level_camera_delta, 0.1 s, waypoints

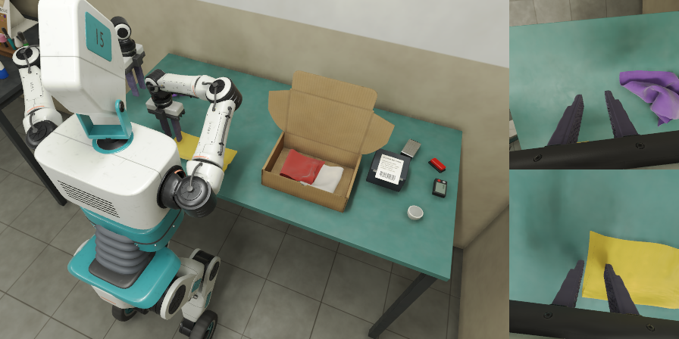R -307 986 969, 5 100 -2, 92 -6 -39, 36. L -454 890 1135, 0 100 0, 34 0 94, 39. Base. Camera 1018, 0 77 63, 100 -1 0

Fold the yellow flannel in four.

R500510500500500500500 L500500500500501500500 B500500500
